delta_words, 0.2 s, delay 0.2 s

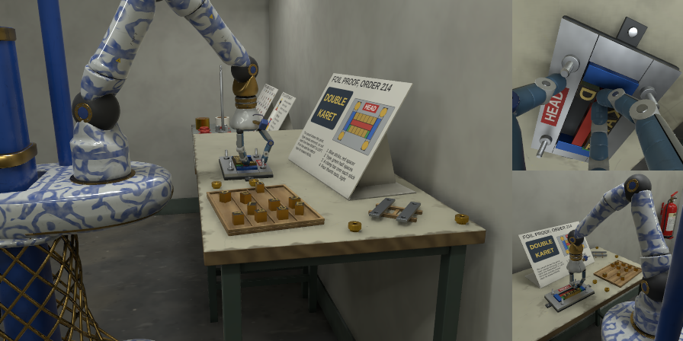R -28 317 1284, 1 100 4, -100 1 -2, 25, tips 0 -44 146, 6 4 148, -7 6 147. Base. Camera 359, 0 26 96, 100 2 0

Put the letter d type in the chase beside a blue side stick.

R left 1 down 1 away 1 close 5t500506501i501500498m501498499 B500500500
